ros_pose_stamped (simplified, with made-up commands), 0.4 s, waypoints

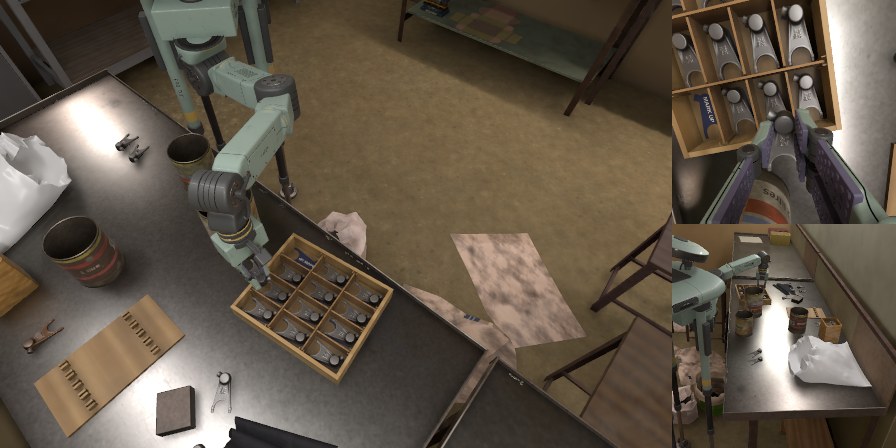R 870 130 110, 9 9 -99, 63 -78 -1, 21. Base. Camera 1266 256 840, -57 6 -82, 11 99 -1
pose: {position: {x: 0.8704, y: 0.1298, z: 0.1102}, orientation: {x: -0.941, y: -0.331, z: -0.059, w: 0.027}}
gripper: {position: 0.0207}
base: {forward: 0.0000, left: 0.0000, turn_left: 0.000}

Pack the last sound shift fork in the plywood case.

pose: {position: {x: 0.8016, y: 0.2322, z: 0.0907}, orientation: {x: -0.903, y: -0.423, z: -0.066, w: 0.030}}
gripper: {position: 0.0163}
